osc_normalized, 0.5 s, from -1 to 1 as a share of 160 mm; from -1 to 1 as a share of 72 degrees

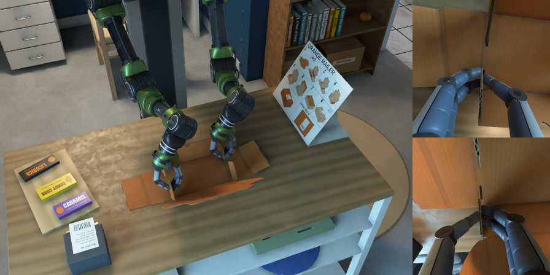R 730 -174 57, 19 0 -98, -2 100 0, 0, tips 0 -8 144, 12 6 145, -12 6 146. L 636 56 39, 3 0 -100, 2 -100 0, 0, tips 0 7 144, 12 -7 146, -12 -6 146. Base. Camera 1705 -360 1241, -68 22 -70, 33 94 -2

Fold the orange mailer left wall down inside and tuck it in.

[0.000, 0.000, 0.000, 0.000, 0.000, 0.000, 1.00, 0.000, 0.000, 0.000, 0.000, 0.000, 0.000, 0.000, 0.000, 0.000, 0.027, -0.002, -0.062, -0.001, -0.039, -0.001, 1.00, 0.000, 0.000, 0.000, 0.000, 0.000, 0.000, 0.000, 0.000, 0.000, 0.000, 0.000, 0.000]
